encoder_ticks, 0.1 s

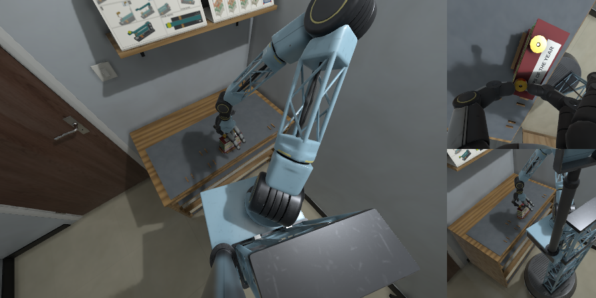R joints 40 43 49 131 -63 35 -158, 534 19 947, 0 0 -100, -80 -60 0, 21, tips 0 -24 158, 30 124 157, 0 21 160, -30 124 157. Torso joints 601. Base. Camera 4 184 1735, 48 -14 -86, -28 -96 0
2499,2533,2610,3543,1331,2450,254,21,0,-24,158,30,124,157,0,21,160,-30,124,157,601,0,0,2048

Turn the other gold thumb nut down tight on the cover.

2499,2533,2611,3544,1331,2449,251,14,0,-22,158,30,124,157,0,16,160,-30,124,158,601,0,0,2048
